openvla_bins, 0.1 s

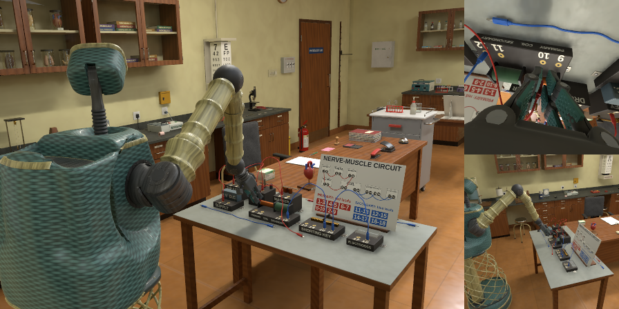R 121 212 2024, 46 70 55, -64 -16 75, 10. Base. Camera 817, -4 -97 -24

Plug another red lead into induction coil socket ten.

130 130 130 128 129 127 0 128 128 128
